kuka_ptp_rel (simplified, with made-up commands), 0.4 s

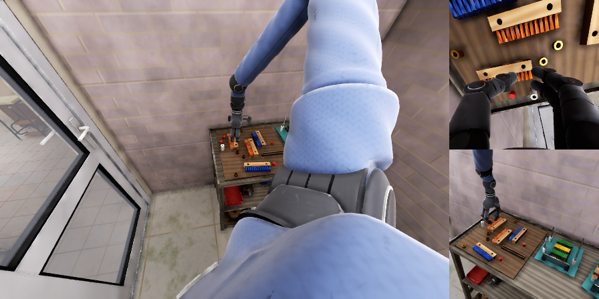R joints -34 133 -12 111 -31 16 5, 578 -653 107, -1 -1 -100, -57 82 0, 25, tips 0 -25 177, 15 23 178, -15 24 179. Torso joints 716. Base. Head -46 44. Camera 112 -68 735, 49 -51 -71, -72 -69 0

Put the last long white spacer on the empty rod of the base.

PTP_REL {A1 -6.05, A2 0.14, A3 10.05, A4 -0.35, A5 -3.85, A6 -1.77, A7 4.30}
GRIP(25.9)
SET_torso({t1 0.9})
